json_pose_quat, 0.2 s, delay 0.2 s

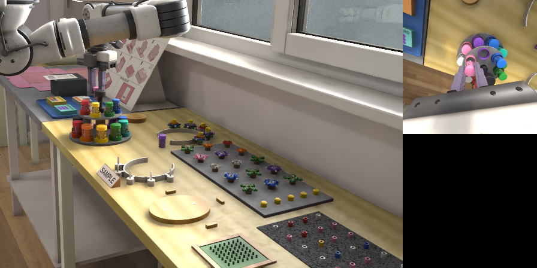R 474 323 132, -1 0 -100, 74 -68 -1, 21. Base. Camera 256 -1178 488, 33 89 -31, 94 -33 5
{"arm": {"position": [0.474, 0.323, 0.132], "rotation": [0.001, -0.916, -0.402, 0.004], "gripper": 0.021}, "base": [0.000, 0.000, 0.000]}

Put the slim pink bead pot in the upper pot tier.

{"arm": {"position": [0.474, 0.321, 0.127], "gripper": 0.016}}
